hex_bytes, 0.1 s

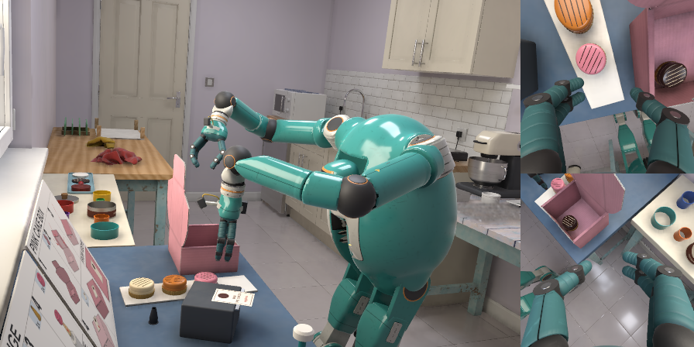R -153 322 1597, -19 84 -52, -94 0 34, 44, tips 0 -31 146, 12 30 147, -12 30 147. L -54 459 1201, -8 100 5, -8 -6 100, 66, tips 0 42 145, 12 -41 147, -12 -41 146. Base. Camera 560, 2 21 98, 100 -9 0

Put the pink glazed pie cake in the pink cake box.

800800800800800800A7480080080080080080080080080088A79D8477D780E86779D800800800800800800800800800800800800
